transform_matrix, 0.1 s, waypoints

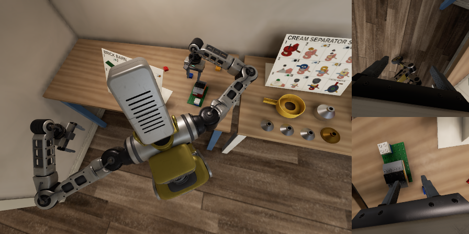R 379 -299 112, -12 12 -98, 70 72 0, 56. L 256 430 152, 0 0 -100, 83 -55 0, 110. Base. Camera -168 -44 907, 40 -6 -92, -37 -92 -10
right matrix: -0.704 0.699 -0.124 0.379 0.688 0.715 0.124 -0.299 0.175 0.002 -0.985 0.112; gripper: 0.056
left matrix: 0.553 0.833 0.002 0.256 0.833 -0.553 0.004 0.430 0.004 -0.001 -1.000 0.152; gripper: 0.110
base: 0.000 0.000 0.000

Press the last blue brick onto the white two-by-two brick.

right matrix: -0.699 0.705 -0.121 0.459 0.694 0.709 0.122 -0.317 0.172 0.002 -0.985 0.087
left matrix: 0.557 0.831 0.004 0.256 0.831 -0.557 0.003 0.430 0.004 0.002 -1.000 0.152
